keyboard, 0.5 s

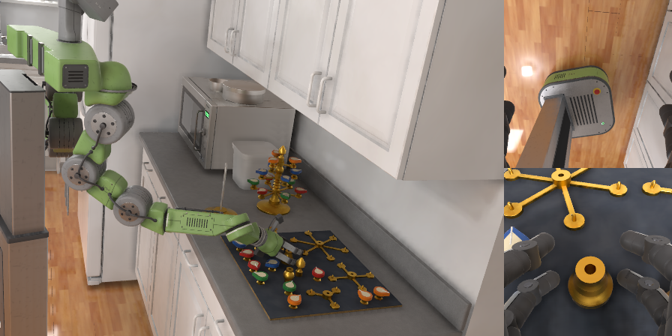R 232 850 1587, 71 50 49, 57 0 -82, 52, tips 18 -34 146, 18 34 147, -18 34 147, -18 -34 147. L -680 857 2136, 0 100 0, 92 0 39, 126, tips 18 74 147, 18 -74 147, -18 -74 147, -18 74 147. Base. Camera 893, 4 35 94, 99 -13 0

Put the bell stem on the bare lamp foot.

R> a1 f10
